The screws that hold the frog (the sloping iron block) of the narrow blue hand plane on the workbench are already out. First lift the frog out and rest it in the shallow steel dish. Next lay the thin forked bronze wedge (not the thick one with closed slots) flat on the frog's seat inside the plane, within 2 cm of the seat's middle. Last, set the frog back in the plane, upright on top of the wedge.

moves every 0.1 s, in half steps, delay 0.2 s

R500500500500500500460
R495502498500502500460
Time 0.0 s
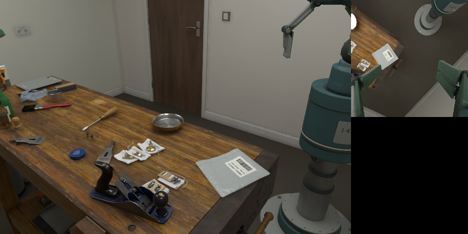C527 R596543428500600500599500490164e700417539

R489504497500506500460
R475508493500510500500
R459512489500516500460
R439518482500524500460
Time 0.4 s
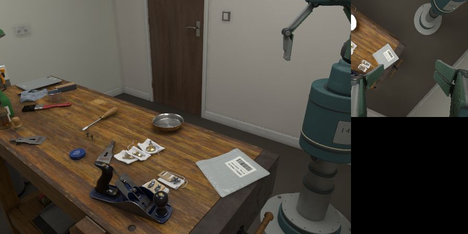C527 R594544427500600500599500486142e699417538

R427522477500530500460
R419524475501534502460
R417524476501536502460
R415524477499536503464
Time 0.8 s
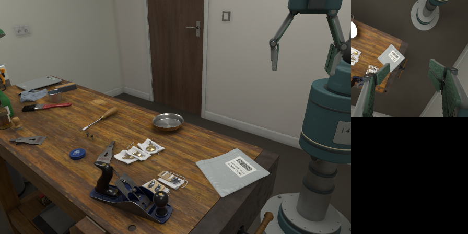C527 R577549422501600500593499464106e686418526

R414524475499534503500
R416524474499534503500
R414526475499536503500
R415524477499536503500
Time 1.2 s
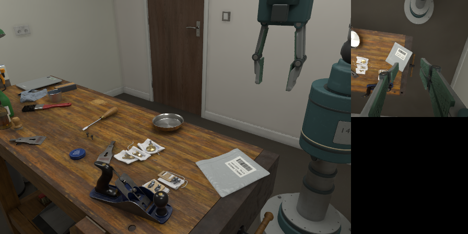C527 R558554416502600500580499439070e671422514

R416524474500534504500
R414524475500534504500
R416524474499536503500
R416524474499536503500
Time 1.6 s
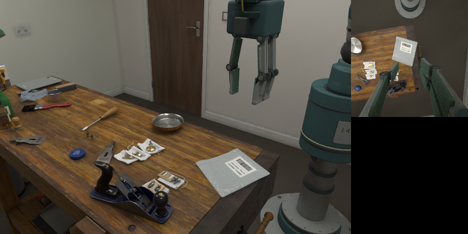C527 R542559411501600501563500422070e659426506

R417524476499534503500
R414526475500534504500
R414526475498536505500
R416524474498536504500
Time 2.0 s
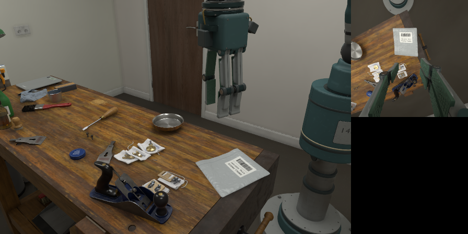C527 R520566405502600501536500407070e640437495

R415524477499534503500
R415526472499534503500
R415524472498536504500
R416524474498536505500
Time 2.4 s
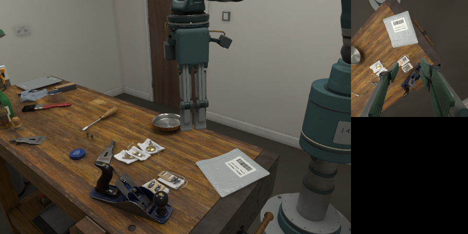C527 R502571399502600501509501400070e625448487

R416526474500534504500
R416528474499534503500
R414534475498536504500
R422546475498534504500
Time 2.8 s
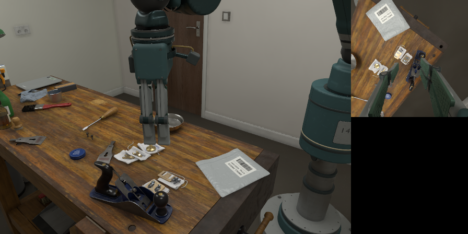C527 R485576394502600501485501401070e615458481

R430558478498528504500
R447562484498520505500
R469560490500514504500
R485546495
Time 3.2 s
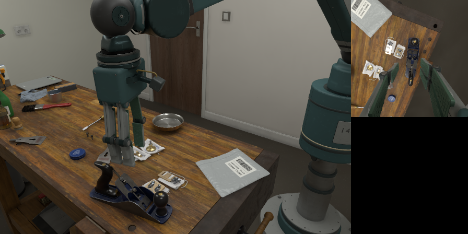C527 R467590389501600501460501408070e598478473

R494530497
R499512498498500501500
R500506500498500501500
hold
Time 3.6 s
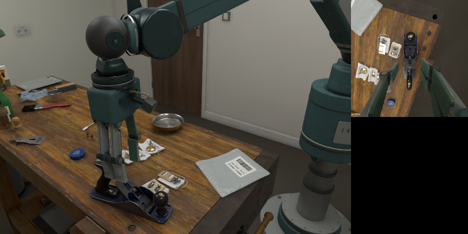C527 R465597388501600500457501410070e596482472

R502498499
hold
hold
hold
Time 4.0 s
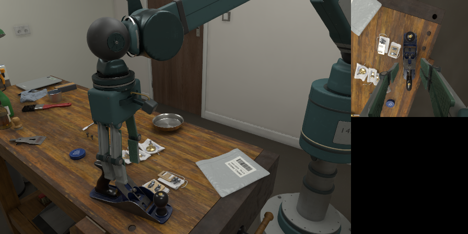C527 R465597388500600500457500410070e596482472

R500508500
R498518501
R496534500
R495544498500502500500
R497550499
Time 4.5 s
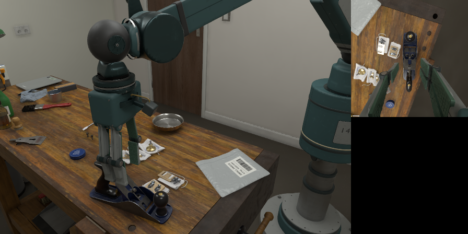C527 R465600388500600500457500410070e595483472

R500546500
R500532500
R500522500
hold
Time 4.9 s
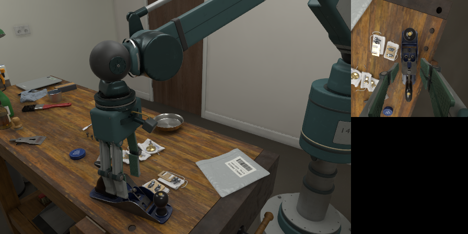C527 R465610388500600500456500410070e593487471

hold
R500500500500500500460
R500500500500500500460
R500500500500500500460
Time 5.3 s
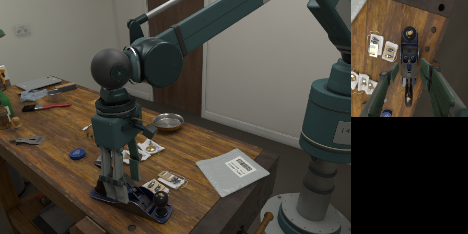C527 R465612388500600500456500410070e593488470

hold
hold
R500500500500500500460
R500500500500500500460
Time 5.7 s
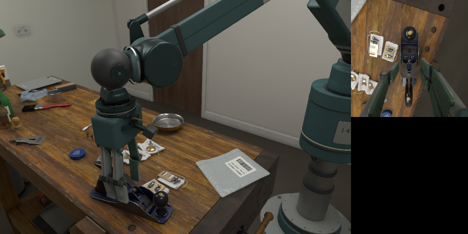C527 R465612388500600500456500410054e593488470

R500500500500500500490
R500500500500500500490
R500500500500500500490
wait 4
R500492500
R501480502
R501466502
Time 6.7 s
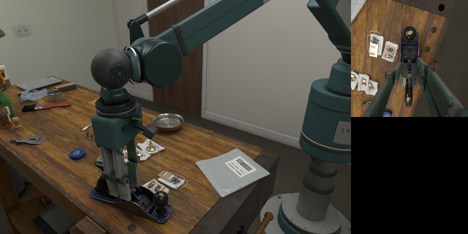C527 R465612388500600500456500410049e593487470

R501454502
R501434502
R505420509
R522432536
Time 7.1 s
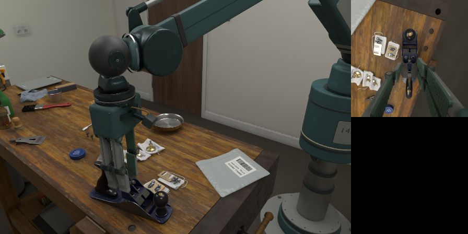C527 R465604388500600500456500410049e594485471

R538454563
R546476582498502501500
R544492590499506498500
R534498596500514496500
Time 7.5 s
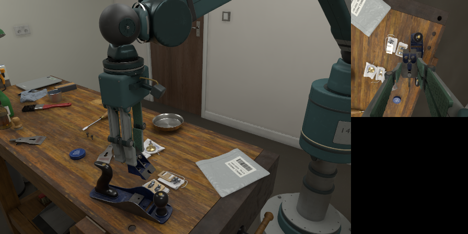C527 R472591400498600498456498410049e604467481

R525500601499522494500
R518502600496526493500
R514502602494526494500
R513502603497526495500
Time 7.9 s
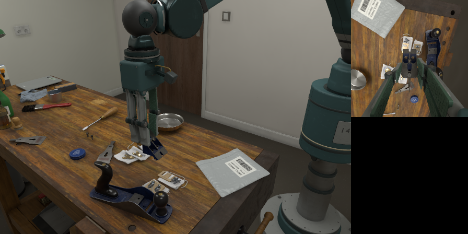C527 R478591422500600495443496418049e610456493

R514502602497528495500
R513504601497528495500
R513502603496528493500
R513502601496528493500
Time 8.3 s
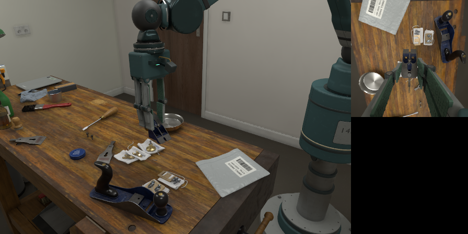C527 R480592442501600491429494430049e613450502

R513502603496528493500
R513504601496528493500
R514504602496526493500
R514502602498526492500
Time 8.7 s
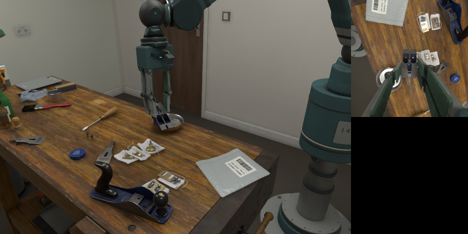C527 R483593465503599485415494447049e616445514

R512504601498526492500
R512514594498526492500
R512526585499524494500
R508538562500516496500
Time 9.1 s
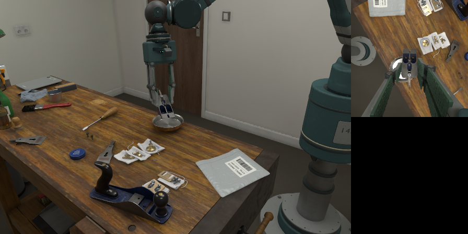C527 R486594488504598480406497466049e618442524

R505546536500508496500
R500538516
R498522505
R500508500
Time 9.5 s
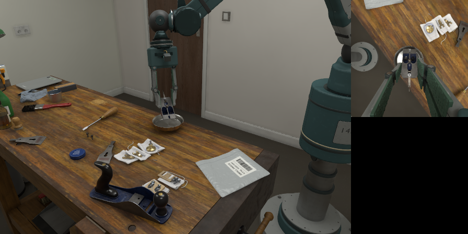C527 R488603500505597477403499477049e616443530

hold
R500498500500502500500
hold
hold
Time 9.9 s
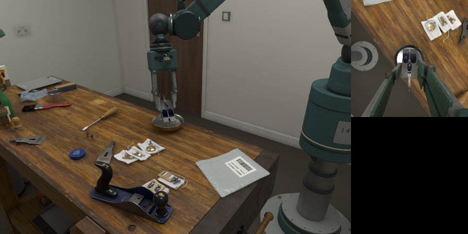C527 R488605500505598479403500477049e614445530

R500506500
R501516502
R502524503
R502524503
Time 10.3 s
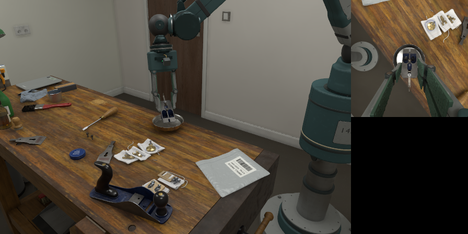C527 R488606500505598478403500477049e613445530

R499520503
R500514500502500499517
R500506500
R500500500
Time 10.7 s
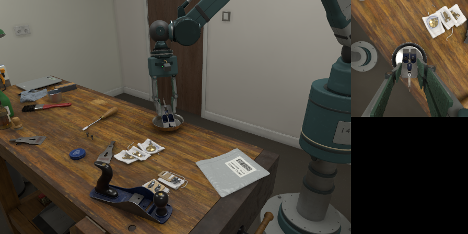C527 R488612500505598479403500477049e610447529

hold
hold
hold
hold
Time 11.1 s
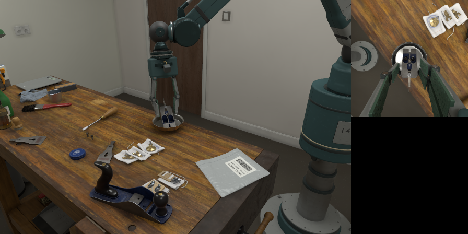C527 R488612500505598479403500477066e610447529

hold
R499492503
R500478504
R499458510
R497442511
R495422507500502500500
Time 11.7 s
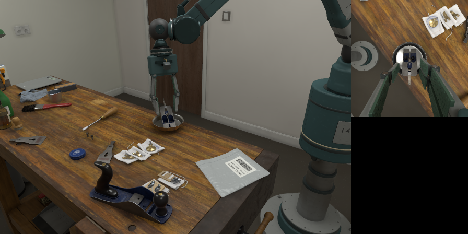C527 R488607502505598479403500477066e613445530

R494416494502506499492
R495446455503516498500
R496486412505524497500
R497510394507526496500
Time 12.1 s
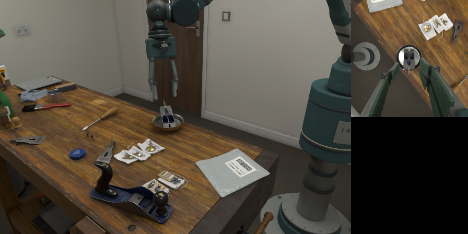C527 R487592501506598480402502481066e619441531

R496514392507528496500
R496514392505528497500
R497514394505526497500
R497514394503526498500
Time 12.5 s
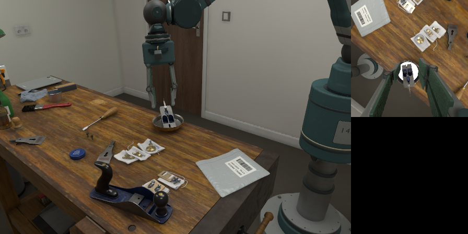C527 R486594475505599486400506505058e617443519

R494516393503528498500
R498514395503528498500
R497516394503526498500
R497516394504526500500
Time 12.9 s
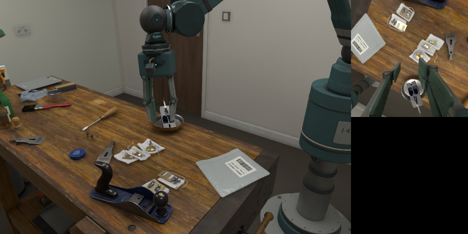C527 R486597454505599490403507524058e615447510

R495516395504528500500
R495516395504528500500
R496522396504526500500
R499540406503524501500
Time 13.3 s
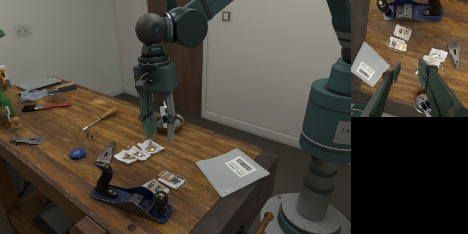C527 R485600430504600494410506544058e611453498

R498556423503520501500
R496562449500512500500
R499560473498506501500
R500544491
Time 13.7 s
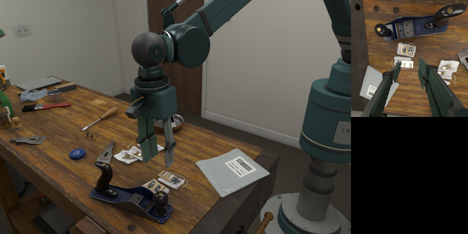C527 R485610411504600498419504559058e606463485

R500526496
R501510502
hold
hold
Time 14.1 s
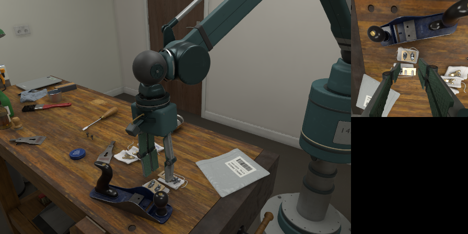C527 R485619408503600497420504560058e603468481

hold
R499508503
R499516503
R499518503
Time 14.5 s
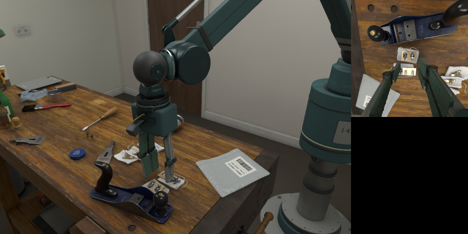C527 R485619409503600497420504560058e603468482

R500516500
R500514500
R503510501
R505504504
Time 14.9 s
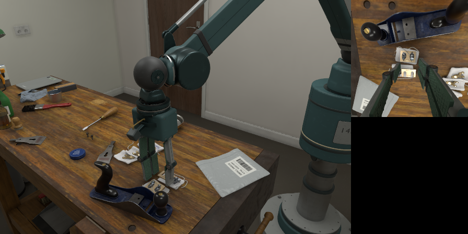C527 R485623409503600497420504560058e602470481

R506502506
hold
hold
hold
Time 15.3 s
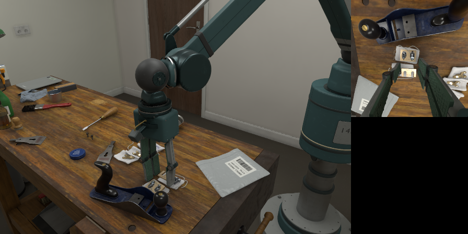C527 R486624410503600497420504560058e602470481

R501500502500502500488
hold
hold
hold
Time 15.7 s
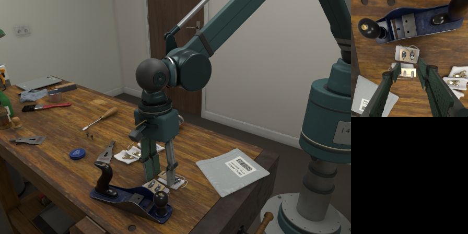C527 R486624410503600497421504561054e602469481

hold
hold
hold
hold
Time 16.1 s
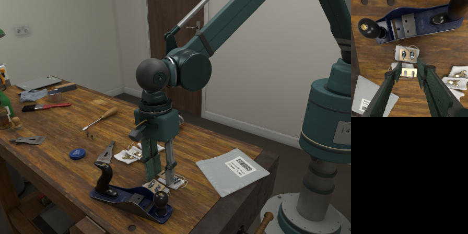C527 R486624410503600497421504561049e602469481

R500492500
R500482500
R500466500
R498450497500498500500
R490434487501496502500
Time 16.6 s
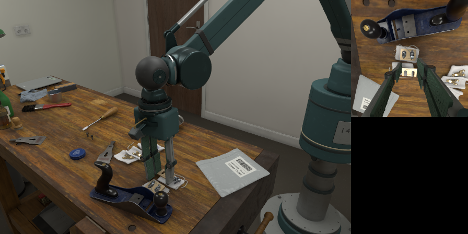C527 R486622410503600497421504561049e602469482

R480430472503494505500
R462450446506488510500
R448476421506484515500
R443494413507482517500
